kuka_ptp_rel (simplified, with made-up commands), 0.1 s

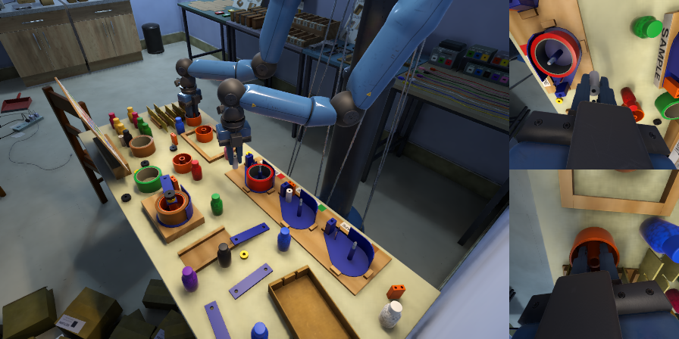R joints 50 8 83 0 -90 -155, 343 -526 25, 0 0 -100, 97 26 0, 20. L joints -37 16 90 0 -105 105, 440 -59 125, 1 -1 -100, 92 -38 1, 17. Torso joints 779. Base. Camera 829 532 694, -47 -59 -66, -78 62 0

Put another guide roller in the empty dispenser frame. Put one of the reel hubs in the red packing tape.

R: GRIP(0.2)
L: PTP_REL {A1 2.00, A2 -2.55, A3 3.36, A4 -0.17, A5 -0.90, A6 -1.05}
L: GRIP(0.0)
